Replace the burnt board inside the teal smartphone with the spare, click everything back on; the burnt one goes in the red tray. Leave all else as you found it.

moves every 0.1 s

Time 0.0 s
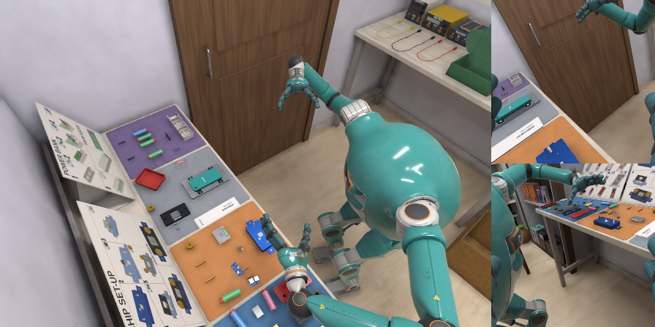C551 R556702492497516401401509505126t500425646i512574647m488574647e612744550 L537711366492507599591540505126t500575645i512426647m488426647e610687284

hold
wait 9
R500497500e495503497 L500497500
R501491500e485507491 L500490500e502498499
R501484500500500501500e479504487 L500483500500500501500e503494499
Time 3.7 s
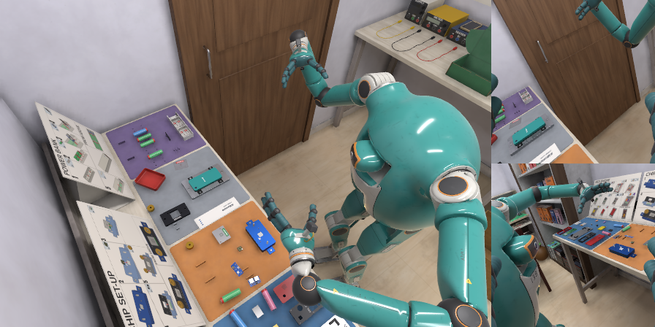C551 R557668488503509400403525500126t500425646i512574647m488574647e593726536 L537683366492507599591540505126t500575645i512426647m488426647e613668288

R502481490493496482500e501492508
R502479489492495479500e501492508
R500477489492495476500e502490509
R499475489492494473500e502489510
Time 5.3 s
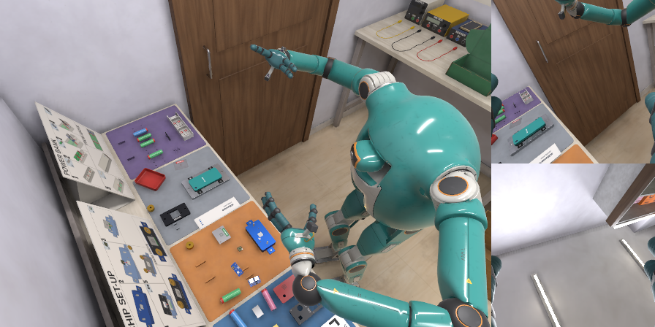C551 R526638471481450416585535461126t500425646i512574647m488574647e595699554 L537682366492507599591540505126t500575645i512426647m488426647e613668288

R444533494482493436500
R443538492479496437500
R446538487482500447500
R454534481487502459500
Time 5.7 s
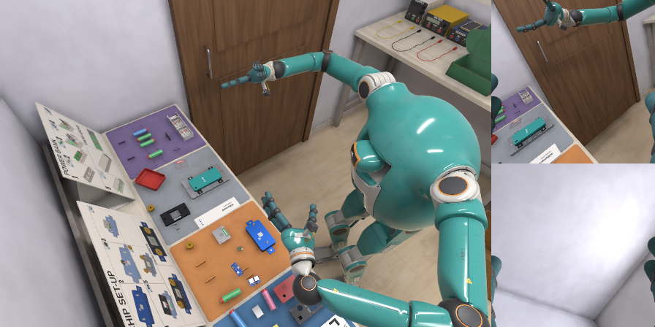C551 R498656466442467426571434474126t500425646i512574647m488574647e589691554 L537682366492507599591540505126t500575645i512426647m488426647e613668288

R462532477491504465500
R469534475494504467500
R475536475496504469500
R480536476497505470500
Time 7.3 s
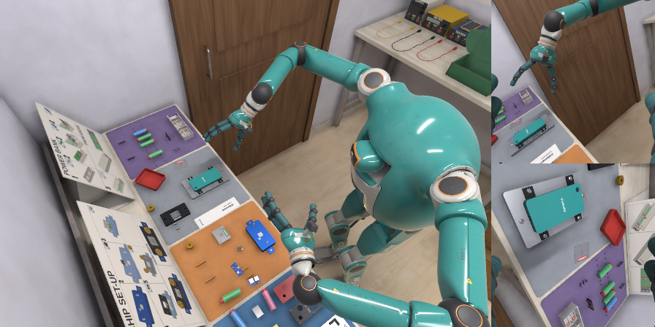C551 R484713450441575471430434473126t500425646i512574647m488574647e556669532 L537682366492507599591541505126t500575645i512426647m488426647e613668288

R508509510507508491500e495488494
R507506510507507493500e495489494
R506505509506506494500e496491495
R505502508504505495500e498492496
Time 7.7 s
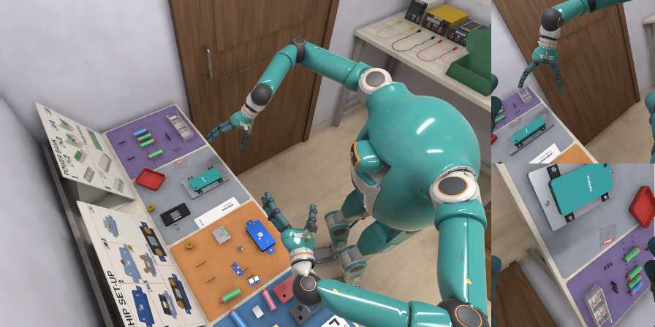C551 R487717455448584485420446475126t500425646i512574647m488574647e554664530 L537683366492507599591540505126t500575645i512426647m488426647e613668288

R504501507503504496500e498494496
R503501505503503497500e498496497
R502502502
hold
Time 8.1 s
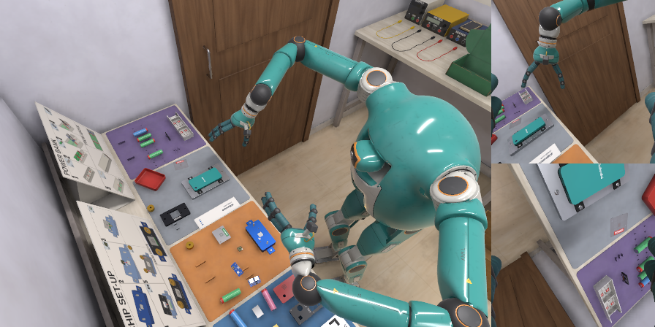C551 R489717457451587490417450477126t500425646i512574647m488574647e553662529 L537682366492507599591540505126t500575645i512426647m488426647e613668288

R500500501
hold
hold
hold
L501501501
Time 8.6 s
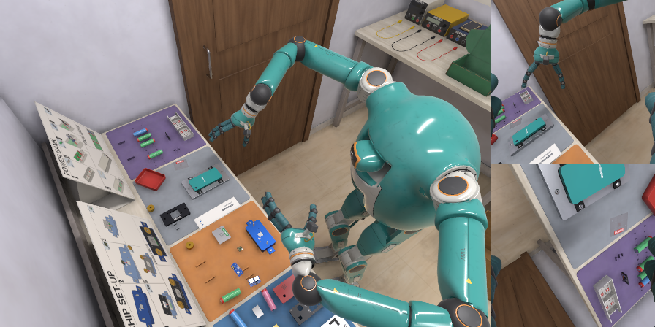C551 R489717457451587490417450476126t500425646i512574647m488574647e553662529 L537682366492507599591540505126t500575645i512426647m488426647e613668288

L503503504498502502500
L505507509496504504500
L508511513494507506500
L510515517492509508500
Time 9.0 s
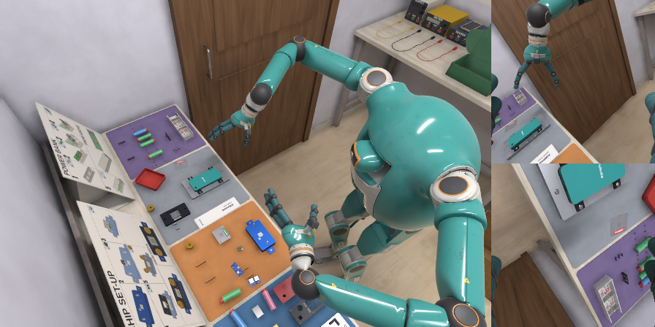C551 R489717457451587490417450476126t500425646i512574647m488574647e553662529 L539686369497512599589545497126t500575645i512426647m488426647e611668289

L513519520490511510500
L515523522489513512500e487506506
L516525522487515514500e485507507
L517528522486517517500e483504509
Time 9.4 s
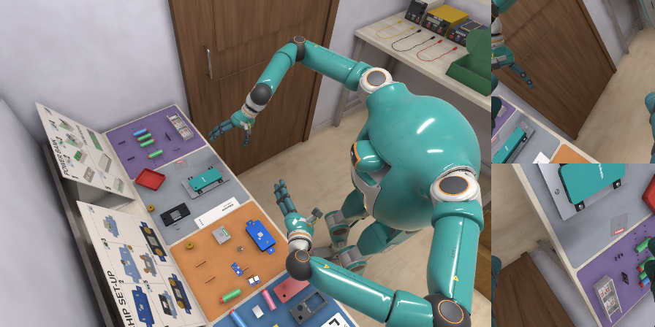C551 R489717457451587490417450476126t500425646i512574647m488574647e553662529 L546696379513530595577558472126t500575645i512426647m488426647e605670292

L517529521485519519500e482502511
L516530520484521521500e480503512
L513531518484523523500e479503514
L509531516485523525500e479502515
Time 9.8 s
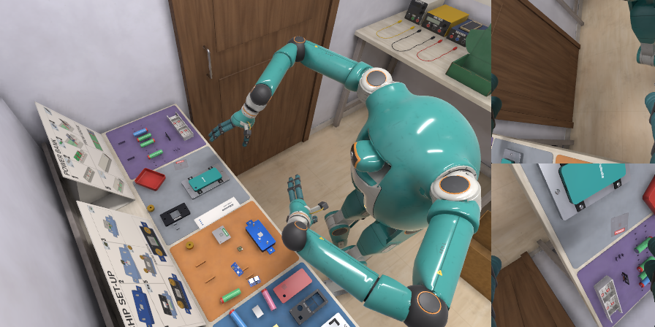C551 R489718457451587491417450476126t500425646i512574647m488574647e553662529 L552710387526557578541566437126t500575645i512426647m488426647e596672297

L505528514485524527500e479500516
L501527513485525527500e478502518
L495522513485525528500e478500519
L490517513486525529500e480498519
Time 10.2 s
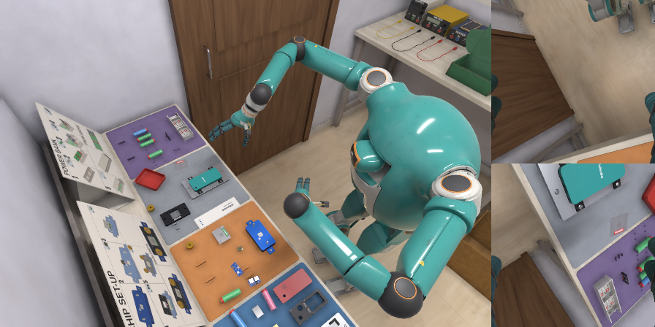C551 R489717457451587490417450476126t500425646i512574647m488574647e553662529 L553721392524580555494558419126t500575645i512426647m488426647e587672304

L487513514487524529500e481499520
L484507515488523529500e482498520
L482503517489523529500e483498520
L481498519490522528500e484498519
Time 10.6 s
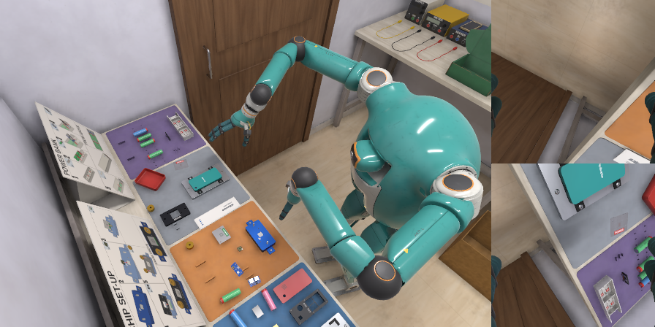C551 R489717457451587490417450476126t500425646i512574647m488574647e553662529 L546727398501595532444527422126t500575645i512426647m488426647e579672313

L482492520492519526500e486497519
L484490521493517524500e488498518
L485487521494516523500e489498517
L487486521495514521500e491498515
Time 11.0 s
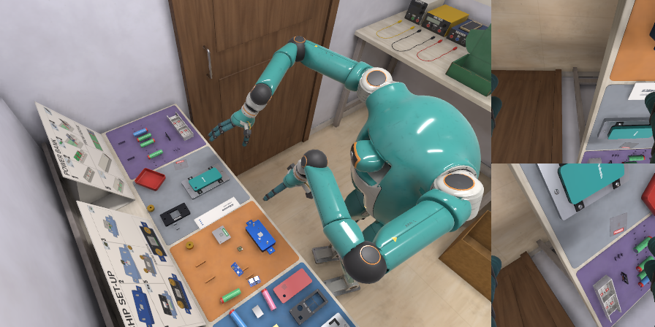C551 R489717457451586490417450476126t500425646i512574647m488574647e553662529 L536722408469592524418487444126t500575645i512426647m488426647e573671321

L490487519496512518500e492499514
L493487517496510515500e494498512
L495490513497507512500e495499509
L497491510499505509500e497498506
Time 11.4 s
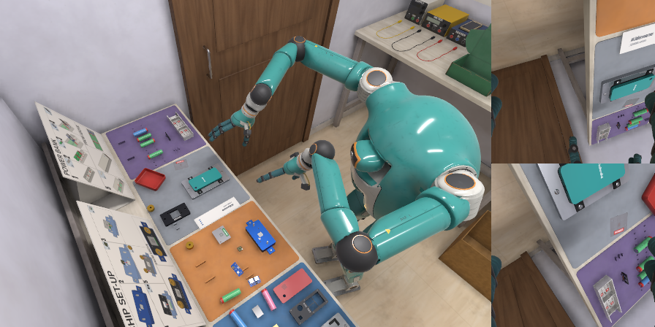C551 R489717457451586490417450476126t500425646i512574647m488574647e553662529 L532716415451584524417464458126t500575645i512426647m488426647e570670327

L498495506499504505500e498500503
L499497503
hold
hold
hold
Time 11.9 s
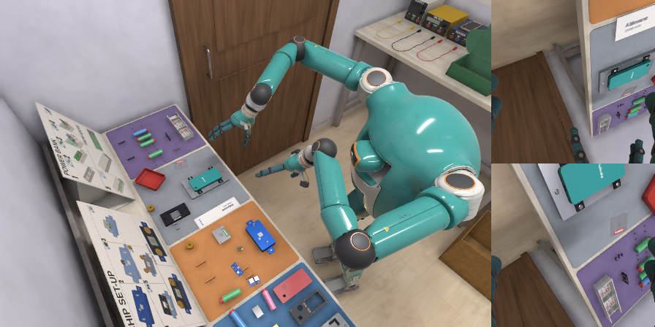C551 R489717457451587490417450476126t500425646i512574647m488574647e553662529 L532715417449582525417460462126t500575645i512426647m488426647e569670328

B502498502
B504494504
B507489506
R499501501 B510485509
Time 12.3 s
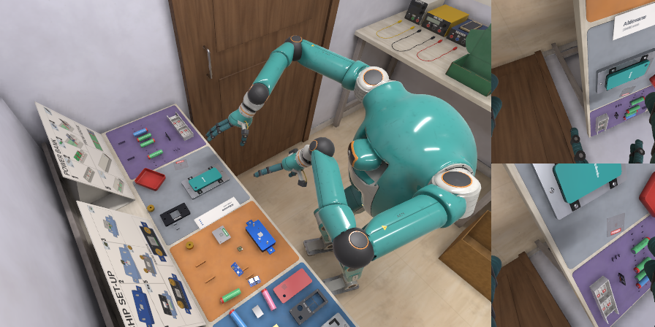C551 R486717457451586490417450475126t500425646i512574647m488574647e550662530 L530715417448582525417460461126t500575645i512426647m488426647e568670329

B513482512
B515479514
B517475516
B520472518
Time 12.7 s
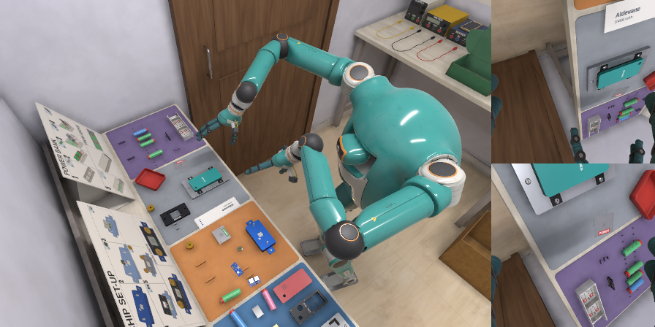C551 R475717459451586488418450471126t500425646i512574647m488574647e537662534 L521715421447582522419460457126t500575645i512426647m488426647e564670334

B522470519
B523468521
B524466522
B525465523
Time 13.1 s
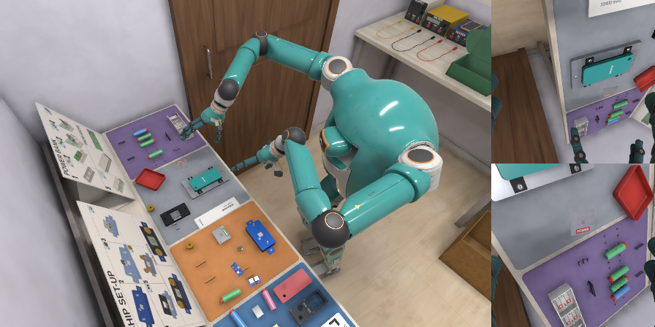C551 R460717460452587484420450466126t500425646i512574647m488574647e517662539 L508715425446582519422460451126t500575645i512426647m488426647e557670341

B526464523
B526463524
B527463524
B526464524
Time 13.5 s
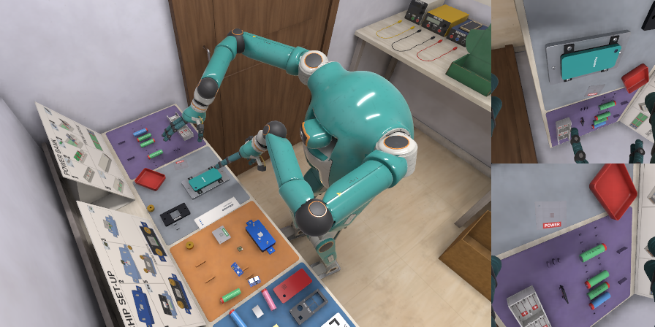C551 R442717460454587481423450460126t500425646i512574647m488574647e494662543 L493715429445582515426460446126t500575645i512426647m488426647e548670348

B525465523
B525466522
B524467521
B522469520
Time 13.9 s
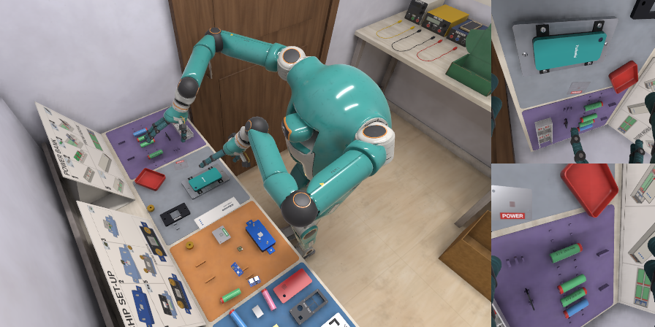C551 R428717459455587478426450456126t500425646i512574647m488574647e472662545 L480715431444582511429460442126t500575645i512426647m488426647e540670354

B520472519
B518475517
B515478514
B513481512
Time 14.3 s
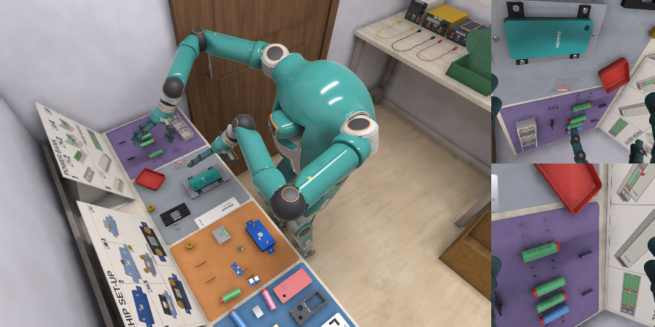C551 R415717457456587476428450452126t500425646i512574647m488574647e456662545 L469715432443582508433460438126t500575645i512426647m488426647e533670359

B510485510
B508489507
B505493504
hold
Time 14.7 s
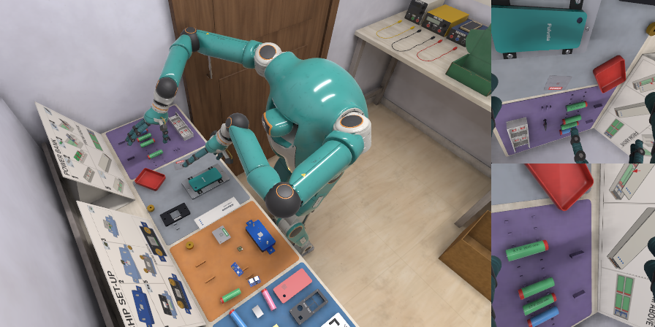C551 R411717456457587475429450450126t500425646i512574647m488574647e448662545 L465715432443582507434460436126t500575645i512426647m488426647e530670361

hold
hold
hold
hold
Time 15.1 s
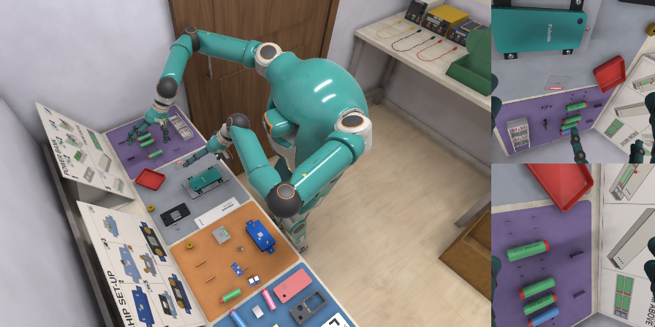C551 R411717456457586475429450450126t500425646i512574647m488574647e448662545 L465715432443582507434460436126t500575645i512426647m488426647e530670361

Rt500502500i500498500m500498500 L499502500500500498500
Rt500511500i500489500m500489500 L500503500500500496500
Rt500512500i500488500m500488500 L500506500499500493500
Rt500511500i500489500m500489500 L499509500499500490500
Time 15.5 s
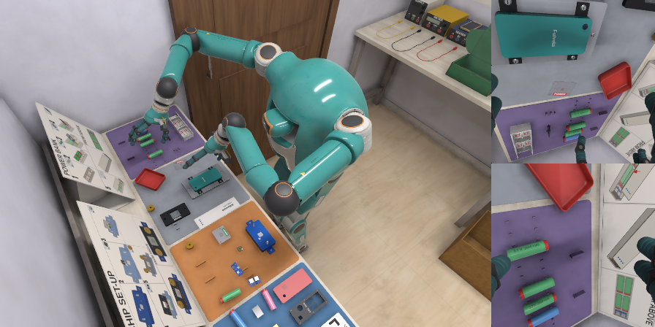C551 R411717456457587475429450450110t500436646i512563647m488563647e448662545 L465717432450586507431465437126t500575645i512426647m488426647e529669362

Rt500508499i500490499m500490499 L498511500499500487500
Rt500506500i500489500m500489500 L499513500498500486500
Rt500505500i500489500m500489500 L499514500498500485500
Rt500506500i500488500m500488500 L499515500498499484500
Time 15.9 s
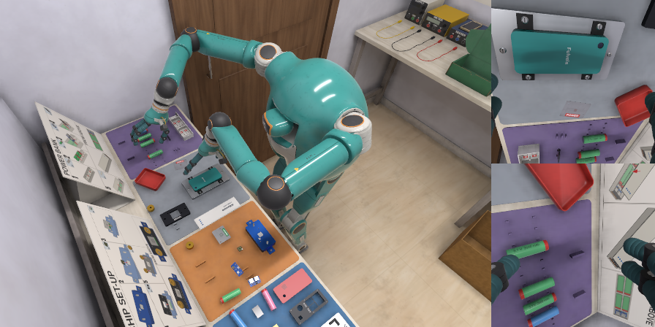C551 R411717456457587475429450450091t500443646i512551647m488551647e448662545 L465723432471595505425480437126t500575645i512426647m488426647e524670367

Rt500507500i500488496m500488496 L498514500498499485500
Rt500508499i500488491m500488491 L498514500498500485500
Rt500508500i500487485m500487485 L499514500499500486500
Rt500509497i500489487m500489487 L499515501499500488500
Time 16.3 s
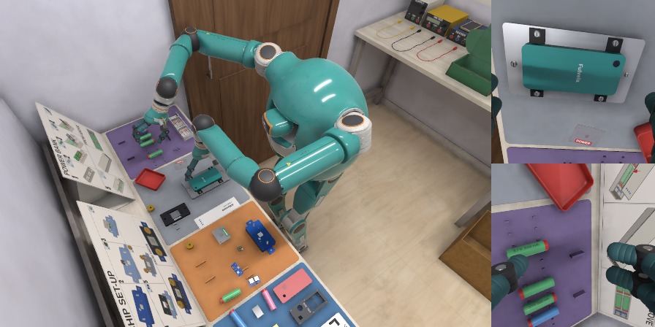C551 R411717456457587475429450450068t500451645i512536639m488536639e448662545 L465729432490599503423494437126t500575645i512426647m488426647e519671374

Rt500509494i500490492m500490492 L499516500499500490500
Rt500509490i500490497m500490497 L499515500499500493500
Rt500512486i500494499m500494499 L500512500
Rt500511490i500495500m500495500 L500509500499500499500
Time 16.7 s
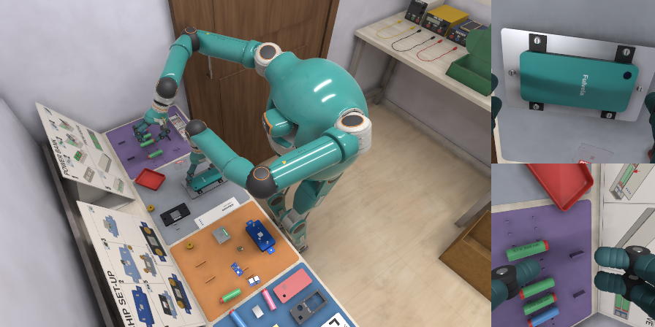C551 R411717456457587475429450450044t500463636i512525631m488525631e448662545 L465735432501600502422502437126t500575645i512426647m488426647e516674378

Rt500509494 L500506500
Rt500506498
Rt500505499
Rt500501500i500499499m500499499
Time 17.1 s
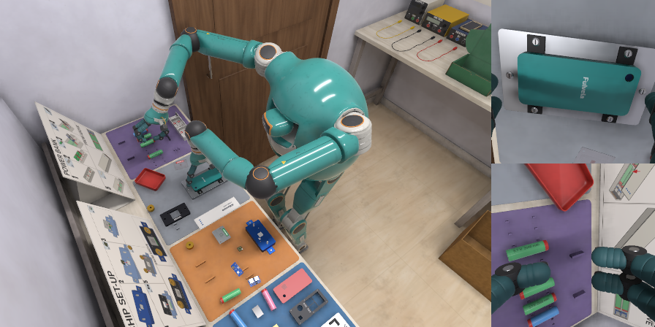C551 R411717456457587475429450450032t500474629i512522631m488522631e448662545 L465737432502600501422502437126t500575645i512426647m488426647e516675379

Rt500503500i500500499m500500499
Ri500501500m500501500
Ri500501500m500501500
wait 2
L500503499
L501507498500499501500
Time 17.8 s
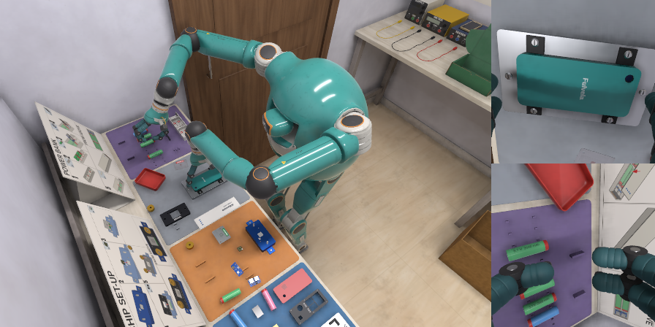C551 R411717456457587475429450450030t500476629i512523630m488523630e448662545 L465737432502600501422502437126t500575645i512426647m488426647e516675379

L501511497
L501512496501499500500
L501511497
L500510499
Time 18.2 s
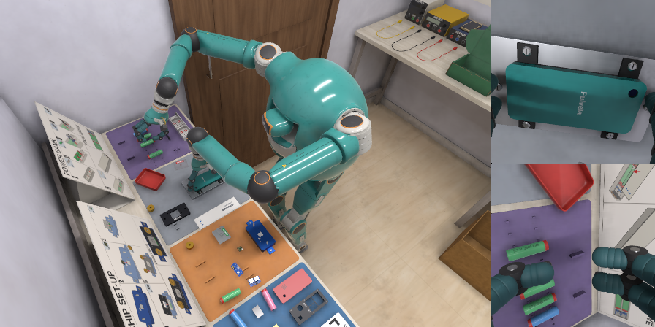C551 R411717456457587475429450450030t500476629i512523630m488523630e448662545 L465742431501600502423502436126t500575645i512426647m488426647e517678377

L500507500
L500504500
L500504500500500500500
L500503500
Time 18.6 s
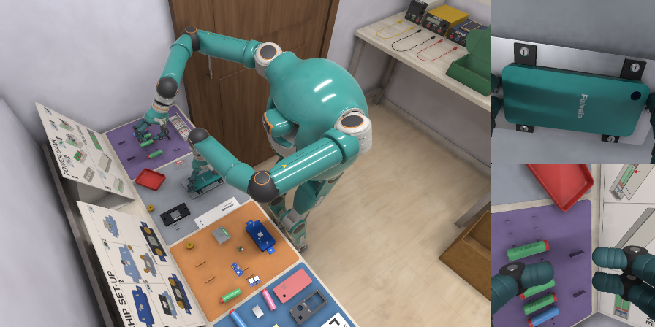C551 R411717456457587475429450450030t500476629i512523630m488523630e448662545 L465743431500600501424501436126t500576645i512426647m488426647e518679377

hold
hold
Lt500495500i500504500m500504500
Lt500494500i500505500m500505500
Li500505500m500505500
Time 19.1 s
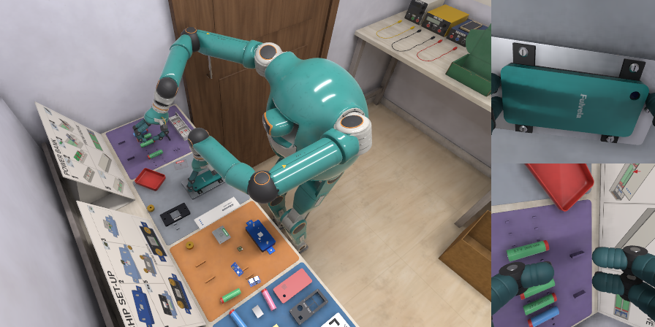C551 R411717456457587475429450450030t500476629i512523630m488523630e448662545 L465743431500600501424501435126t500575644i512429646m488429646e517679377

Lt500493501i500505500m500505500
Lt500492501i500506500m500501500
Lt500492502i500506501
Lt500492502i500506501
Lt500492502i500501501
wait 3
Lt500497502m500503501
Lt500484505i500512503m500513504
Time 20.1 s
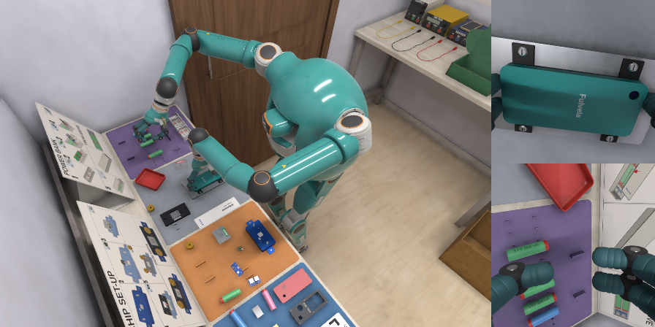C551 R411717456457587475429450450030t500476629i512523630m488523630e448662545 L465743431500600501424501436123t500571644i512432646m488429646e517679377

Lt500470505i500523504m500523505
Lt500459503i500530503m500530504
Li500529503
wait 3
L501501500
L501498500
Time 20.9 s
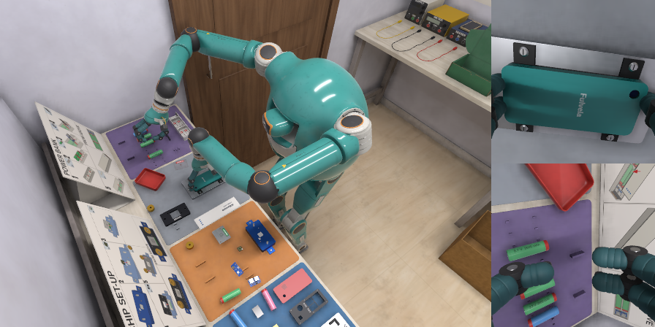C551 R411717456457587475429450450030t500476629i512523630m488523630e448662545 L465743431500600501423500436118t500568646i512434647m488432647e517679377

L500494500
L500492500
L500492500
L500494500
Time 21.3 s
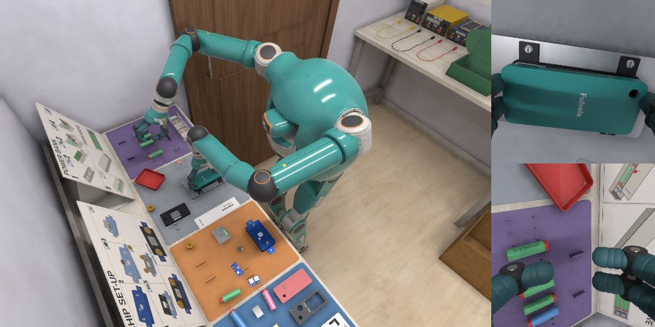C551 R411717456457586475429450450030t500476629i512523630m488523630e448662545 L465740431501600502423502436118t500568646i512434647m488432647e517677377

L500496500
hold
hold
hold
L500497499t500469503i500524503m500523504
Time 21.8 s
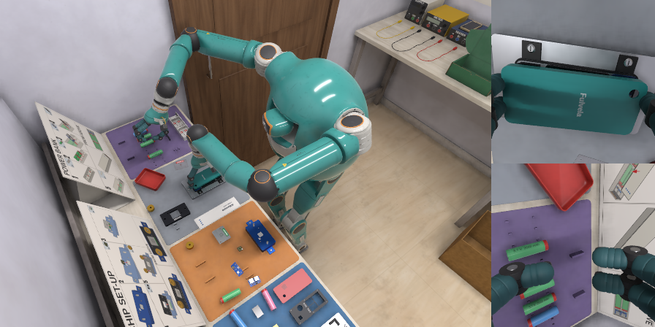C551 R411717456457586475429450450030t500476629i512523630m488523630e448662545 L465739431501600502423502436118t500568646i512434647m488432647e517677377

L500493499t500474503i500519503m500519503
L500488498t500478503i500517503m500516503
L501484495499500501500t500481503i500515503m500514503
R501500500 L504482487498501503500t500483503i500513503m500513503
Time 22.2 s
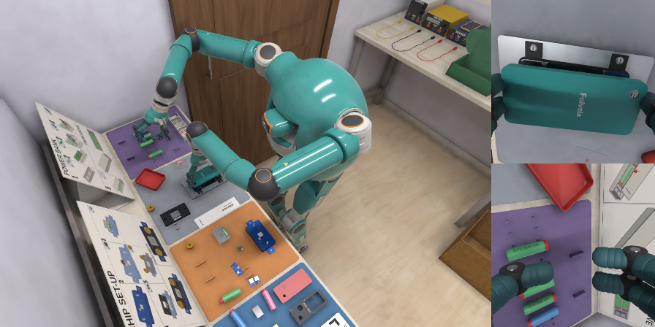C551 R411717456457586475429450450030t500476629i512523630m488523630e448662545 L465734429500600501423501436119t500569645i512434647m488432647e518674376

R503501499 L507483477497501506500t500484503i500512503m500512503
R510503496501500498500 L509486466496501509500t500485503
R519505493503500496500 L511489458494501510500t500486503i500511502m500511502
R528507491504500494500 L512491454494501511500
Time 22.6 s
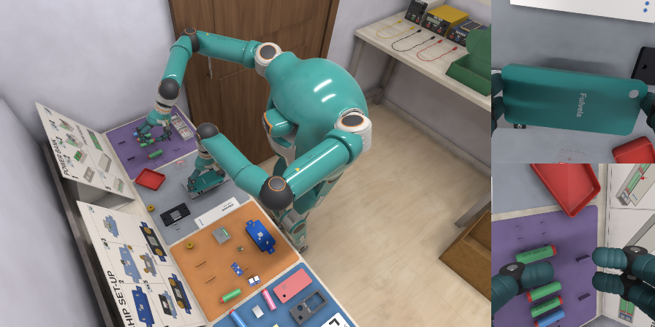C551 R414718455458588476428452450030t500476629i512523630m488523630e448663543 L469728418489599496423489437119t500569645i512433647m488432647e527669364

R536509489504500493500 L512491453494502511500t500487503m500510502
R540510487504499492500 L512491453493502511500i500510502
R542511486505499491500 L512491453493501511500
R542511486505500491500 L512491453493501511500e543490474
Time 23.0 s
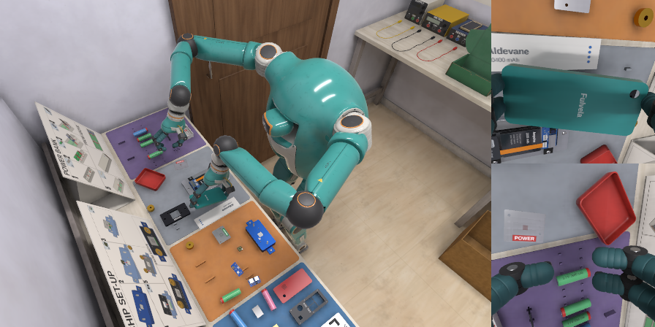C551 R433723450470594482424465446030t500476629i512523630m488523630e446665535 L474723394470594485426467442120t500570645i512434647m488432647e544665350

R542511486505500491500 L512492453493501512500t500487503e545491477
R542511487505500491500 L512492453493501512500e547493480
R542511487505500491500 L512492454493501511500i500509502m500509503
R542510486505499492500 L511492459493501510500
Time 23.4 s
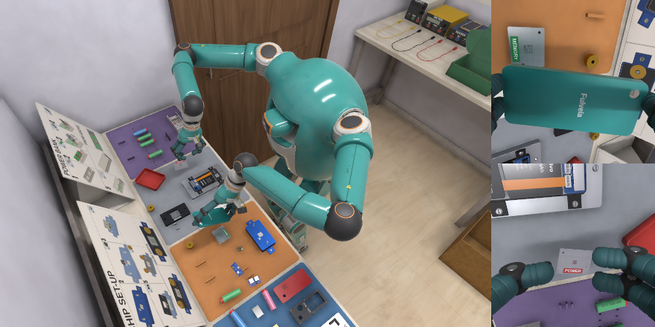C551 R452727445482598490420480444030t500476629i512523630m488523630e444668524 L480719373454585476432448447120t500570645i512434647m488432647e565662341

R542511486505499492500e499506469 L509494465495501508500
R539512487505500492500e501506471 L506496476497501506500
R534513489504500492500 L503497486498500504500
R525514492503500494500 L501499494
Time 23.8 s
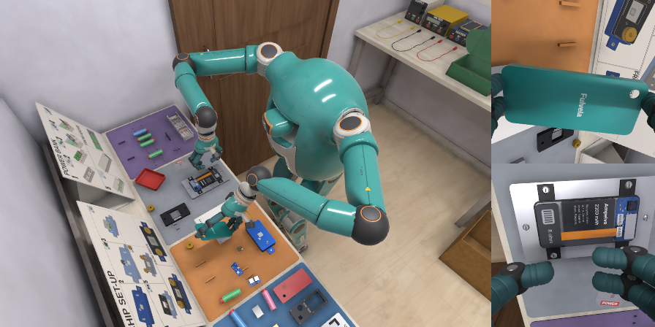C551 R470732439494600497419493442030t500476629i512523630m488523630e445671511 L483717362445579471437439452120t500569645i512434647m488432647e577661339

R516517496502500496500 L500501499499500500500
R507514498 L500500500
R502510499
R500506500
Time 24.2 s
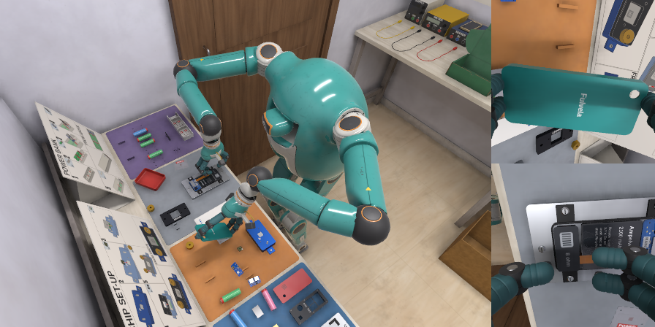C551 R474738438497600499419497442030t500476629i512523630m488523630e445675508 L483717361445578471437438452120t500569645i512434647m488432647e577661339

R500503500
hold
hold
hold
R500503500
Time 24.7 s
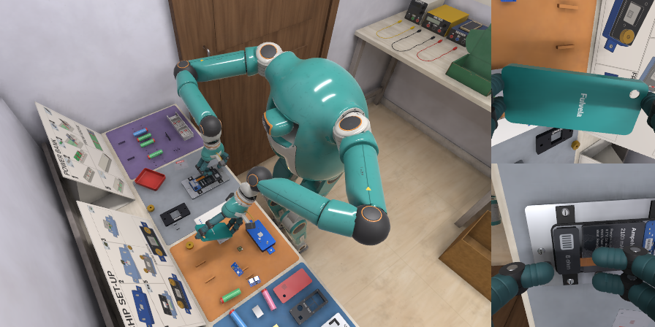C551 R474739438497600499419497442030t500476629i512523630m488523630e445676508 L483717361445578471437438452120t500569645i512434647m488432647e577661339

R501507501
R502511501499499501500
R503514501499499502500
R502513501
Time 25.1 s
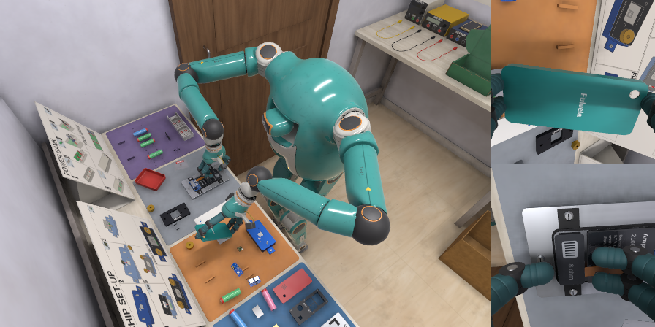C551 R475744439496600498419495441030t500476629i512523630m488523630e446678508 L483717361445578471437439452120t500569645i512434647m488432647e577661339

R501510501
R500507500
R500504500
Ri500500501m500500501
hold
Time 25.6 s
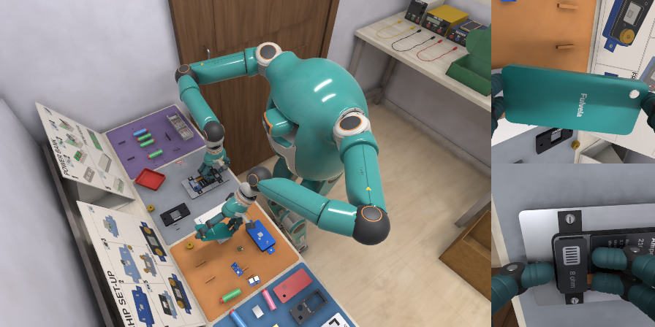C551 R475746439495600497419495441029t500476629i512522630m488522630e446680508 L483717361445578471437438452120t500569645i512434647m488432647e577661339

R500502500500500500500
Rm500500502
Rt500504500i500497501m500497501
R501502501t500505500i500496501m500496501
R501502501i500496501m500496501
Rt500501500i500495500m500496500 Li500510503m500509502
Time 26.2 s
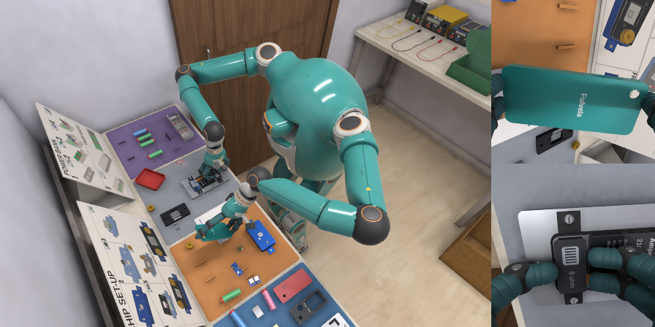C551 R475746439495600497419494441024t500479629i512520630m488520630e446680508 L483717361445579471437439452120t500569645i512434647m488432647e577661339

Rt500498500i500495501m500496501
Ri500495500m500496501
Ri500501500m500496501
Ri500501500m500495500
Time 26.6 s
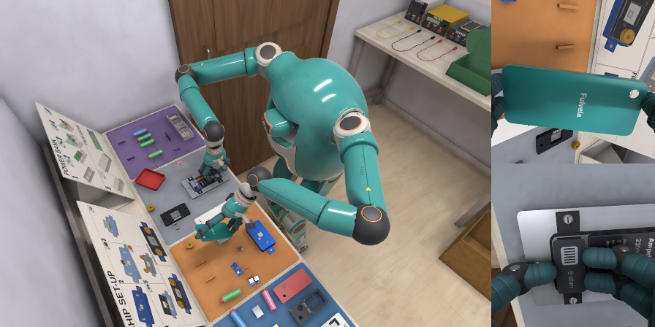C551 R475746439495600497419494441021t500478630i512516630m488516630e446680508 L483717361445579471437439452120t500569645i512434647m488432647e577661339

hold
Rt500502499i500499500m500500501
Rt500505498i500497499m500498499
Rt500507497i500495498m500496498
Rt500508497i500495498m500494498
hold
Rt500506498i500494498
Rt500503500i500496498m500495498
Rt500501501i500497499m500496499
hold
R500501501
R500500501
